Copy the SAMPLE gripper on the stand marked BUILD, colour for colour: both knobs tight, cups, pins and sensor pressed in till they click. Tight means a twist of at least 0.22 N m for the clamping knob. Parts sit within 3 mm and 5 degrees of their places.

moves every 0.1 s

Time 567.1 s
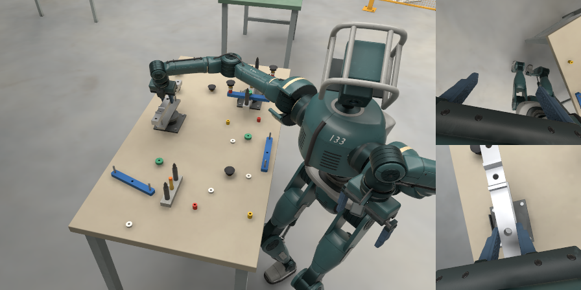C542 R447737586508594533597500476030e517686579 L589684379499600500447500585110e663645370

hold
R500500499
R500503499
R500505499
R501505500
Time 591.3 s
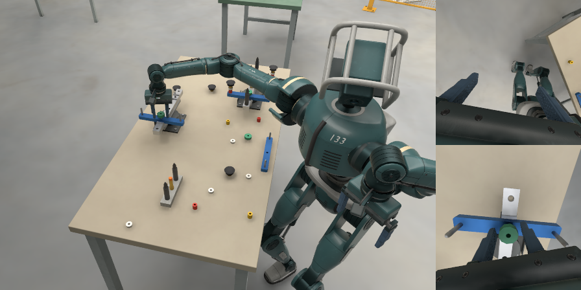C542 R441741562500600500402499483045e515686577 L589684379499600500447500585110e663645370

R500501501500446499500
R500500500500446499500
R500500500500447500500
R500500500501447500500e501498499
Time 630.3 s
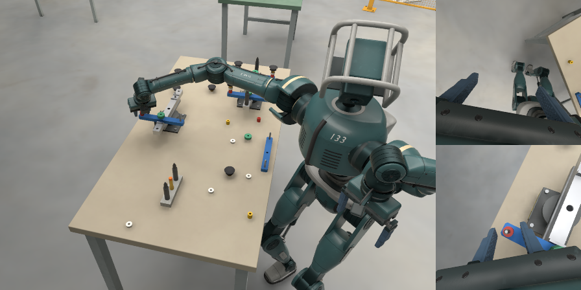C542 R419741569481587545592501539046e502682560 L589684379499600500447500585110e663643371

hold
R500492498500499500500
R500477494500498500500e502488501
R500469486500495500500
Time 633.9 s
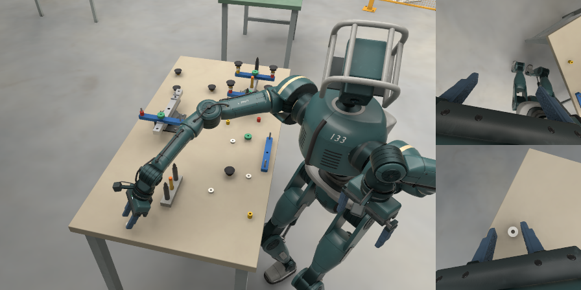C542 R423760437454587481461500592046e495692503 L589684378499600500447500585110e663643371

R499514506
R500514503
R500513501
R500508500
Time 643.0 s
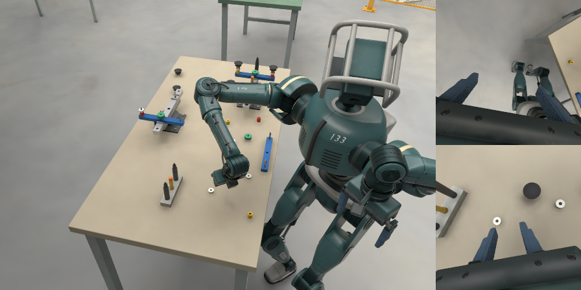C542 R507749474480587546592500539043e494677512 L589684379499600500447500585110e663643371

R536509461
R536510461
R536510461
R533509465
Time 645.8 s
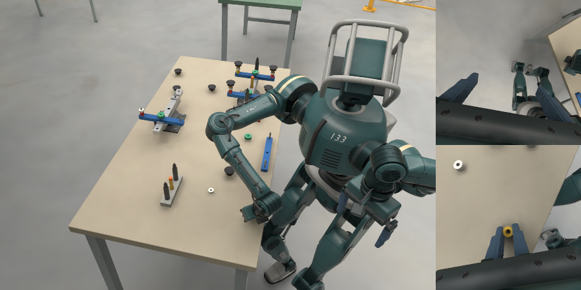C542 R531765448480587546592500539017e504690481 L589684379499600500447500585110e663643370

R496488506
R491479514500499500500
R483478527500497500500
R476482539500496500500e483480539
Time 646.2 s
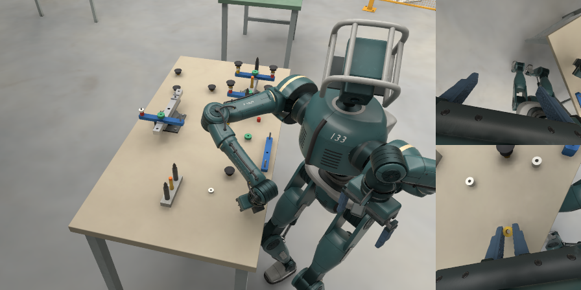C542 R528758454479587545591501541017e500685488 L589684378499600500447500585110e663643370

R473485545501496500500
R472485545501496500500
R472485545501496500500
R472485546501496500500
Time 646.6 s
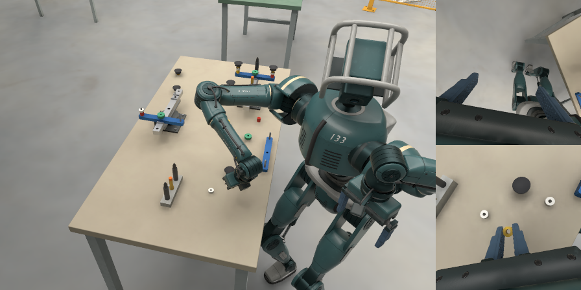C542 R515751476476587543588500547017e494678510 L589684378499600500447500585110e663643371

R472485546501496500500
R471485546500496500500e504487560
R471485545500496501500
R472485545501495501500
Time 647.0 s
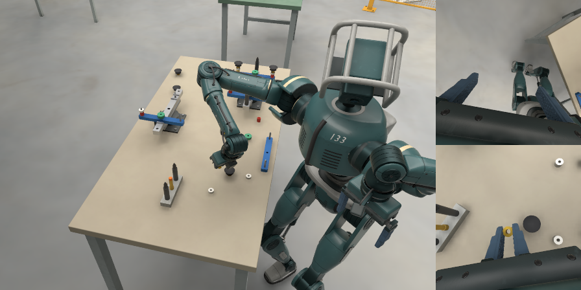C542 R502745495474587542585501553017e495673536 L589684379499600500447500585110e663643371

R472485545501495500500
R471485546501496500500
R471485546501496501500
R472484545501496501500
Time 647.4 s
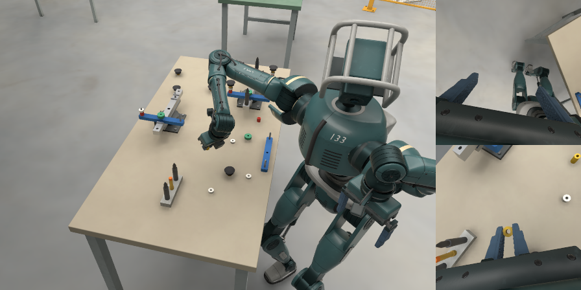C542 R492740512471587540582500558017e505675563 L589684379499600500447500585110e663643371

R472484545501496501500
R471484545501496501500
R470485546501496501500
R470485546501496500500
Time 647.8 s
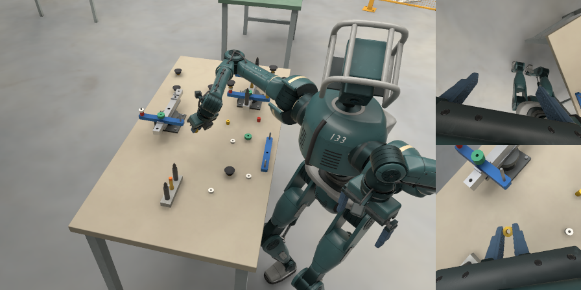C542 R479733534469587538578500563017e520684581 L589684379499600500447500585110e663643371

R471484546500496500500
R472484544500496501500
R476487538501496501500
R481490529501497501500
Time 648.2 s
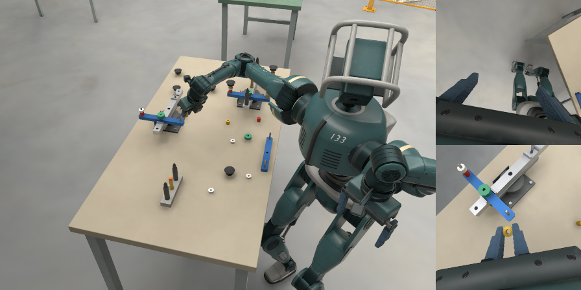C542 R469727551466587536574500568017e531692589 L589684379499600500447500585110e663643371

R489494516
hold
hold
hold
hold
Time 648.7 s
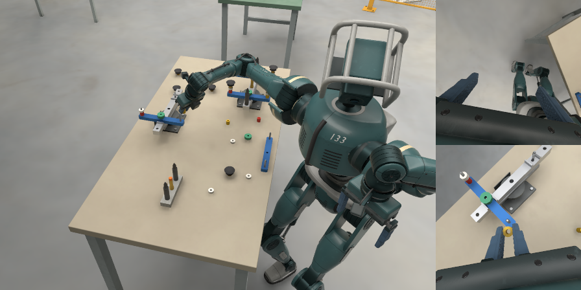C542 R467726553466587536573501568017e532693590 L589684379499600500447500585110e663643371

R493503506500500499500e500505499
R487506511e500504500
R488507511
R493507507
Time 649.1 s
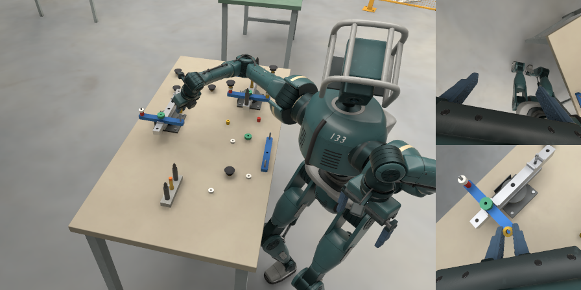C542 R463728557467587536573500568017e532694590 L589684379499600500447500585110e663643371

R497506503
R499507500
R500509500
R500510500
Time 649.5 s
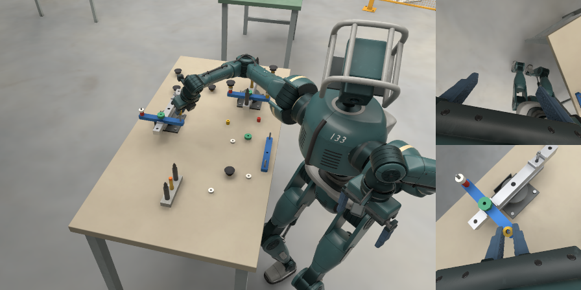C542 R462732558466587536573500568017e533694590 L589684379499600500447500585110e663643371

R500514500499500499500
R500518499
R500520500
R500519500
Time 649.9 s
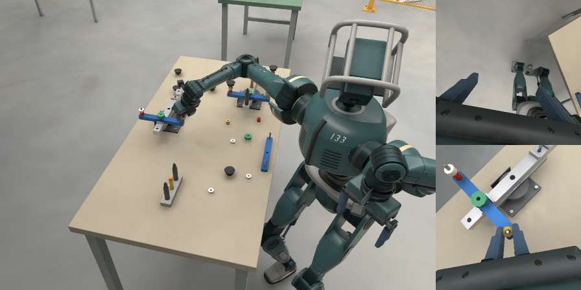C542 R462739558467588535573500568017e533694591 L589684379499600500447500585110e663643371

R500512500
hold
hold
hold
R500501499500500500529
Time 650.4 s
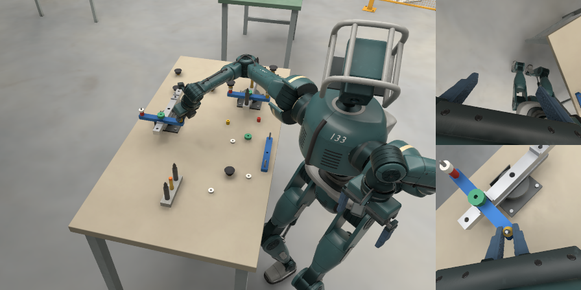C542 R462741558467587536573500568017e533694591 L589684379499600500447500585110e663643371

hold
hold
R500500500
hold
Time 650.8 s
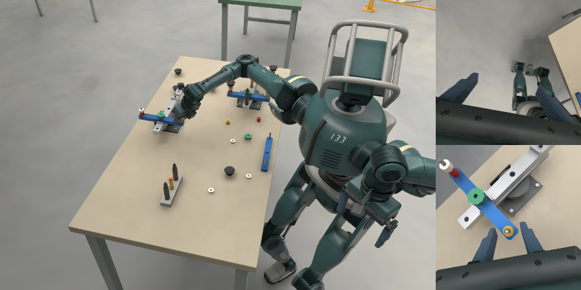C542 R462741557467587536573500568046e533694591 L589684379499600500447500585110e663643371

hold
R501492498
R502478495
R505472488
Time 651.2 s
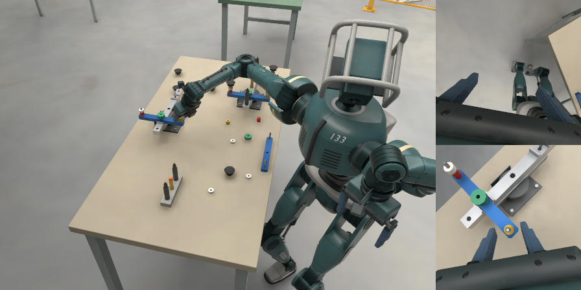C542 R463737557467587536573500568046e533694590 L589684379499600500447500585110e663643371

R509476480
R512489471
R515503462
R518514457
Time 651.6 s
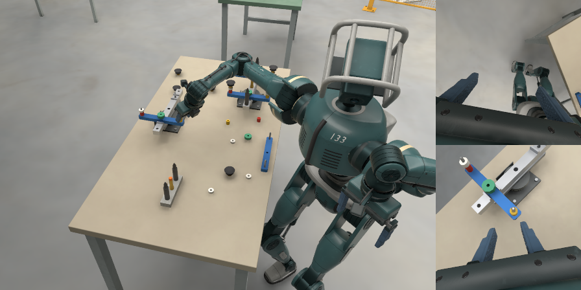C542 R467732545466587536573500568046e527689587 L589684379499600500447500585110e663643371

R520518455
R520519455
R520519455e469481470
R519519454e467480463
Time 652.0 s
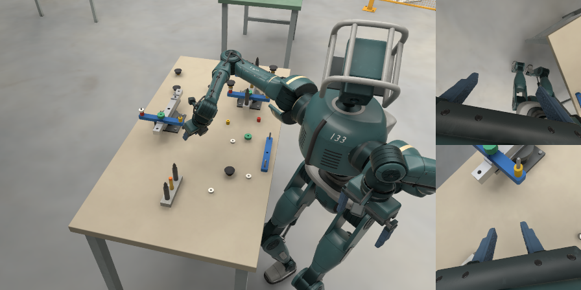C542 R475738528466587536573500568046e515682577 L589684379499600500447500585110e663643371

R519518454e468482460
R520518454
R520518454
R519518454
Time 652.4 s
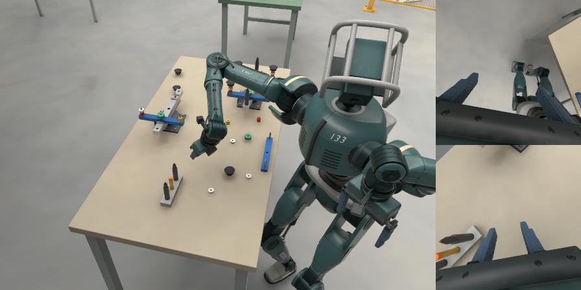C542 R484747506466587537573500568046e501676557 L589684379499600500447500585110e663643371

R519518454499499500500
R520518454e483502444
R520518455
R517516459500500500500
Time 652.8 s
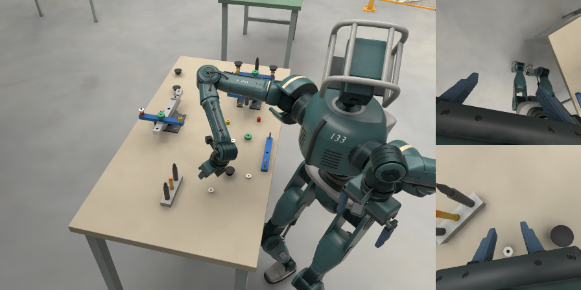C542 R491754489466587536573500568046e494677533 L589684379499600500447500585110e663643371

R514514467
R509509479
R504504491
R501500498
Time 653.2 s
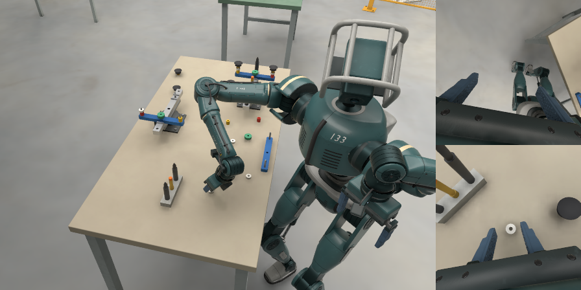C542 R496759477466586537573500568046e492681521 L589684378499600500447500585110e663643371

hold
hold
R499505502
R498510504
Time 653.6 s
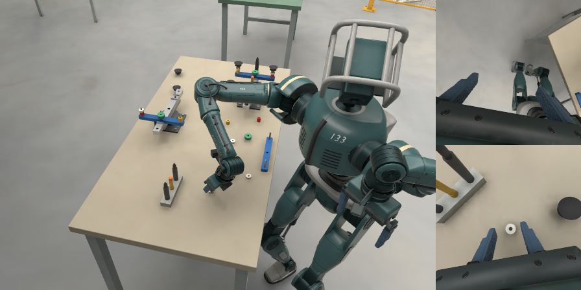C542 R496760477466587536573500568046e492681521 L589684378499600500447500585110e663643371

R499513504
R499514503
R500511501
R500508500
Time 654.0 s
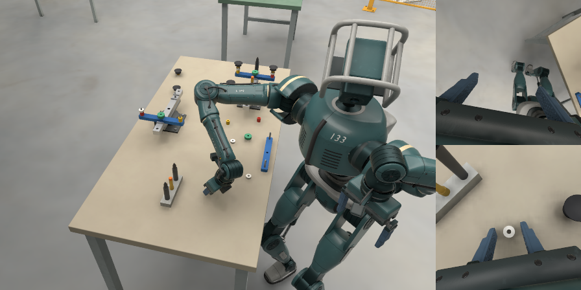C542 R496765478466587536573500568046e492684522 L589684379499600500447500585110e663643371

R500504500
hold
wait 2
R500500500500500500460
R500500500500500500460
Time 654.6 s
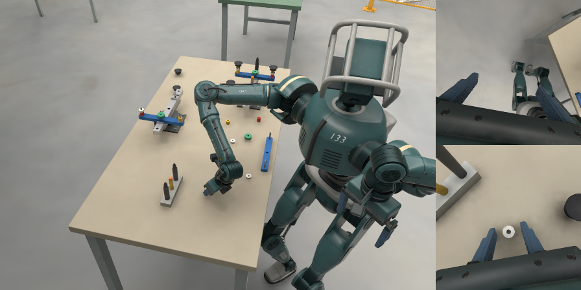C542 R496766478466587536573500568045e492685521 L589684379499600500447500585110e663643371

R500500500500500500460
R500500500500500500464
hold
hold
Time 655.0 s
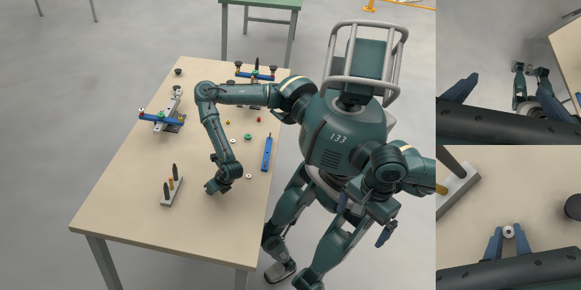C542 R496766478466587536573500568021e492685521 L589684379499600500447500585110e663643371

R499493503
R497482509500499500500e501487513
R492475520500497500500e503481527
R488476534500496500500
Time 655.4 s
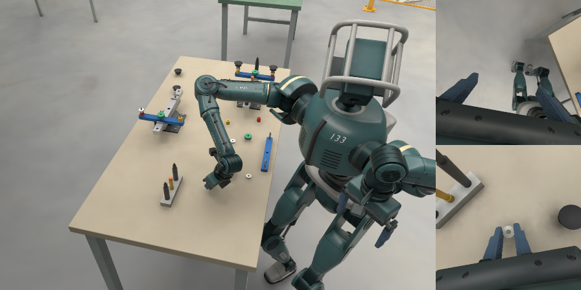C542 R494759482465587535572500570021e493680527 L589684378499600500447500585110e663643371

R485478542500495500500
R484479546501494500500
R483479546501494500500
R483480546501494500500
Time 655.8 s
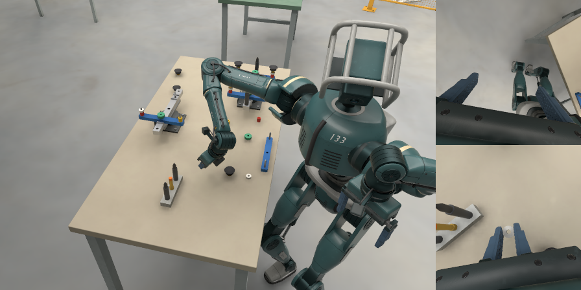C542 R488751499463587533566500575021e499677553 L589684379499600500447500585110e663643371

R483480545500494501500
R484480545500494501500
R484479546501495501500
R483479546501495500500
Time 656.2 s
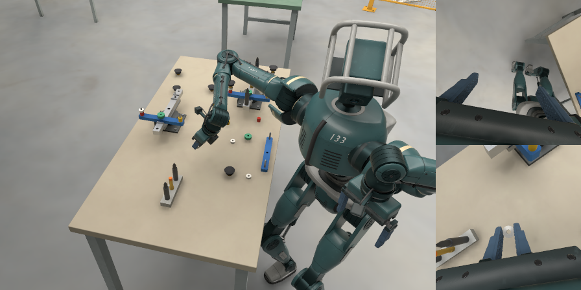C542 R481742520459587529559501581021e515683578 L589684379499600500447500585110e663643371

R483479546501494500500
R483479546501494501500
R483479545501494501500
R483479545501494500500
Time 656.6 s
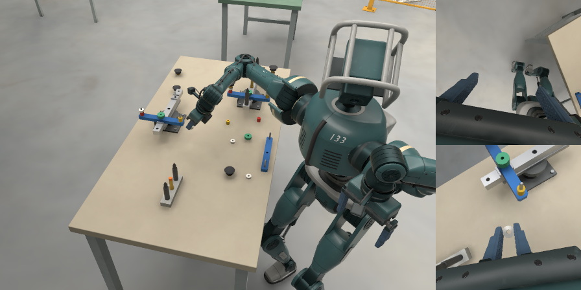C542 R474733540457587525551501586021e534694591 L589684379499600500447500585110e663643371

R485481541501494500500
R488485534501496500500
R492490522501497501500
hold
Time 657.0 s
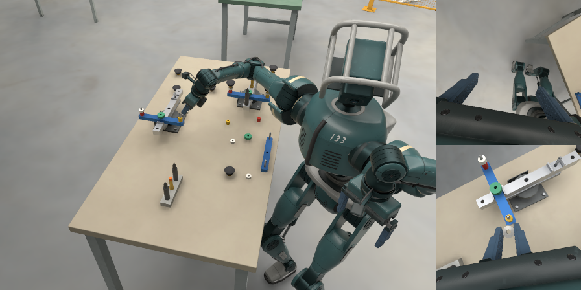C542 R469726554455587522545500589021e542700594 L589684379499600500447500585110e663643371

hold
hold
R500500500
R499501501
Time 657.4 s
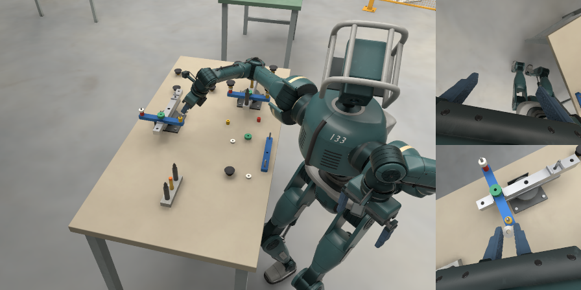C542 R468726554455586523545500589021e543700594 L589684379499600500447500585110e663643371

R491503504499500499500
R483506508499500498500
R483507507
R489507505
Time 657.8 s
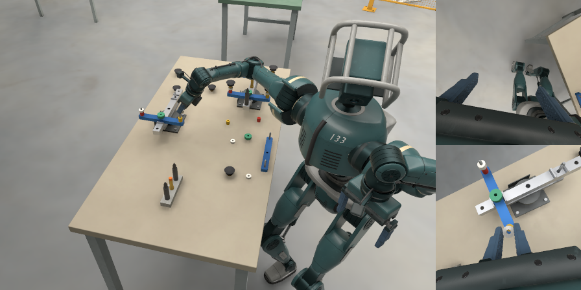C542 R464728557457587522545500589021e541698594 L589684379499600500447500585110e663643371

R495507502
R499507501
R500509500
R500510500
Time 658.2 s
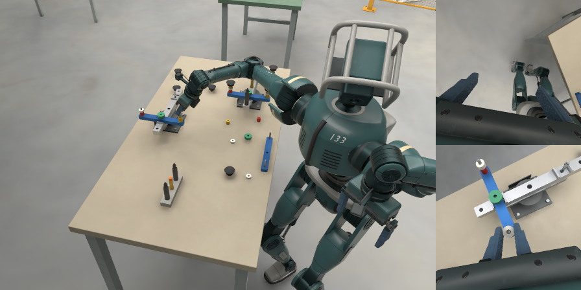C542 R462732558456587522545500589021e541698594 L589684379499600500447500585110e663643371

R500513500
R500514500
R500509500
R500503499
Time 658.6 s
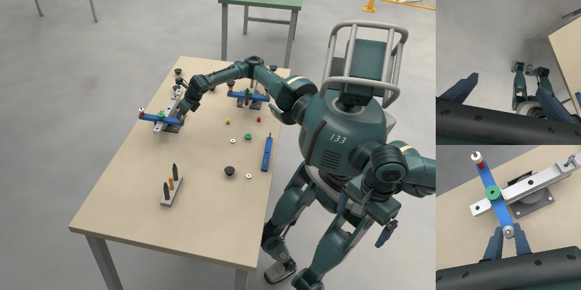C542 R462736558456587522545500589021e542698594 L589684379499600500447500585110e663643371

R500502500500500499500
hold
R500502500500500499533
hold
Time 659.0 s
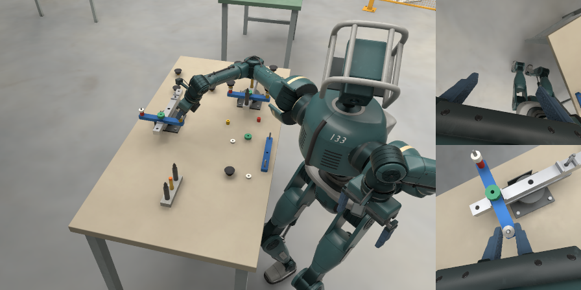C542 R462736557456587522545500589023e542698594 L589684378499600500447500585110e663643371

R500501500
hold
hold
hold
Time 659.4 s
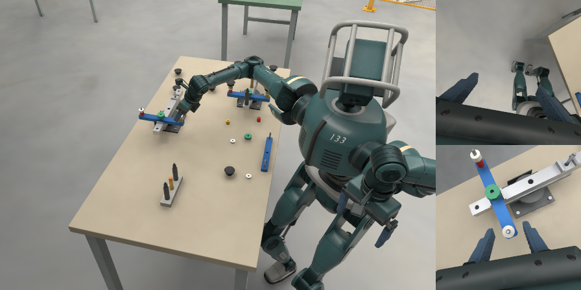C542 R462737557457587522545500589054e542698594 L589684379499600500447500585110e663643371

R500498500e500504499
R500487500
R500477500
R500474500
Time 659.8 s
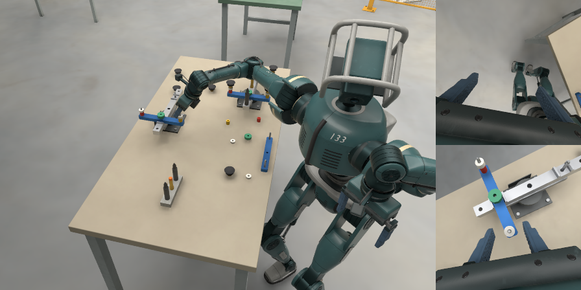C542 R462732557457588522545500589054e541698594 L589684379499600500447500585110e663643371

R500478500
R500487500
hold
hold
hold
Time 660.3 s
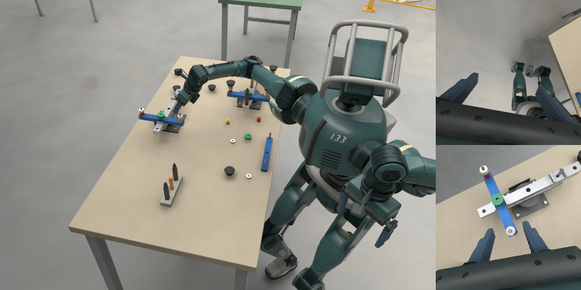C542 R462726557457588522545500589054e540697593 L589684379499600500447500585110e663643371

B499499502
B494497505
B486492509
B478487514
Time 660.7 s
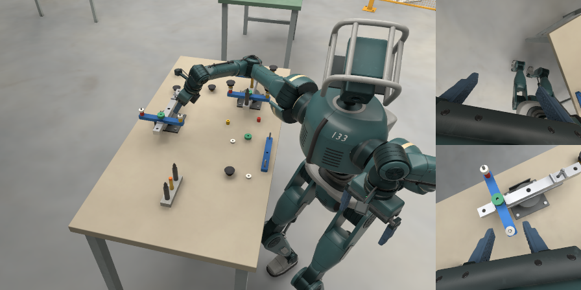C542 R462726558457588521544500590054e539697595 L593685381499600500445500584110e666643374

B471483519
B465479523
B459476526
B454472530
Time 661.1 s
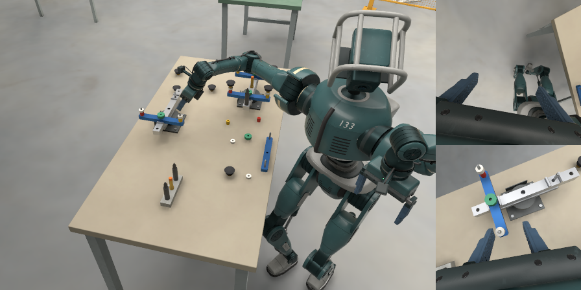C542 R466726564455588518537500593054e540697605 L608684397499600500439500579110e680643392

B449469534
B445467536
B442465538
B440463540
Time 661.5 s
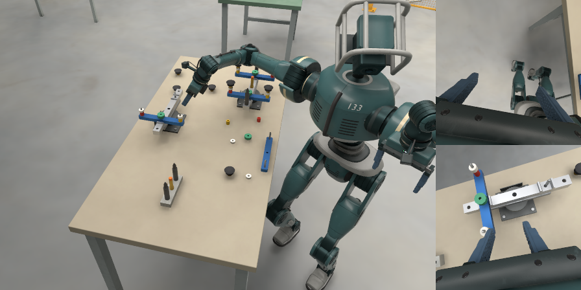C542 R469726571454588514528500596054e538697621 L626684419499600500432500573110e700643424

B439462541
B438462541
B439463540
B440463539
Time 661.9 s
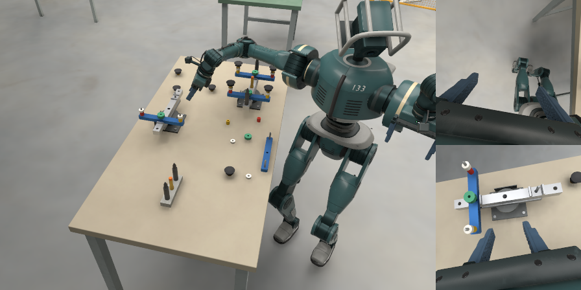C542 R472726583452588507515500599054e535697639 L649684453499600499423500564110e720643464

B443464538
B445466537
B449469534
B454473530
